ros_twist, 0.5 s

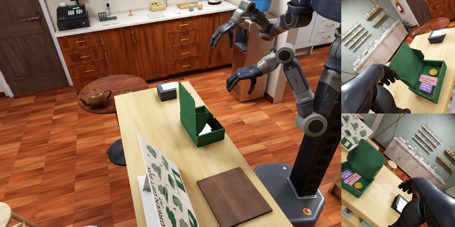R 435 -267 375, 17 6 -98, 92 34 18, 96, tips 15 -12 123, 21 106 124, 4 106 125, -12 107 122, -28 104 102. L 436 132 333, 17 -6 -98, -92 34 -18, 70, tips 15 -4 124, 21 -89 125, 4 -90 125, -13 -90 122, -27 -90 109. Base. Camera 731 1055 914, 2 -80 -60, -100 3 -7

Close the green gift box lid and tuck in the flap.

right_twist: {linear: {x: 0.008, y: -0.011, z: -0.005}, angular: {x: 0.00, y: 0.00, z: 0.00}}
right_gripper: {position: 0.096}
right_thumb: {thumb_x: 0.000, thumb_y: 0.000, thumb_z: 0.000}
right_index: {index_x: 0.000, index_y: 0.000, index_z: 0.000}
right_middle: {middle_x: 0.000, middle_y: 0.000, middle_z: 0.000}
right_ring: {ring_x: 0.000, ring_y: 0.000, ring_z: 0.000}
right_little: {little_x: 0.000, little_y: 0.000, little_z: 0.000}
left_twist: {linear: {x: 0.008, y: -0.010, z: -0.003}, angular: {x: 0.01, y: 0.01, z: 0.00}}
left_gripper: {position: 0.070}
left_thumb: {thumb_x: 0.000, thumb_y: 0.000, thumb_z: 0.000}
left_index: {index_x: 0.000, index_y: 0.000, index_z: 0.000}
left_middle: {middle_x: 0.000, middle_y: 0.000, middle_z: 0.000}
left_ring: {ring_x: 0.000, ring_y: 0.000, ring_z: 0.000}
left_little: {little_x: 0.000, little_y: 0.000, little_z: 0.000}
cmd_vel: {linear: {x: 0.138, y: -0.134}, angular: {z: 0.405}}
